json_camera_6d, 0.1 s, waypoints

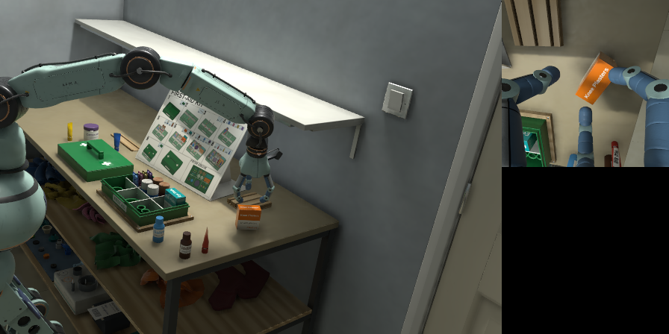R -1 83 1589, -12 82 55, 15 57 -81, 62, tips 0 -41 147, 33 19 147, -32 19 147. Base. Camera 779, 14 -92 -38
{"arm": {"position": [-0.001, 0.083, 1.589], "rotation": [0.981, 0.007, 0.193, 0.155, 0.566, -0.810], "gripper": 0.062, "thumb": [0.000, -0.041, 0.147], "index": [0.033, 0.019, 0.147], "middle": [-0.032, 0.019, 0.147]}, "base": [0.000, 0.000, 0.000]}

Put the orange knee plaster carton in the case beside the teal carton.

{"arm": {"position": [-0.001, 0.086, 1.591], "rotation": [0.981, 0.007, 0.192, 0.154, 0.566, -0.810], "gripper": 0.095, "thumb": [0.000, -0.056, 0.147], "index": [0.048, 0.028, 0.147], "middle": [-0.048, 0.028, 0.147]}, "base": [0.000, 0.000, 0.000]}
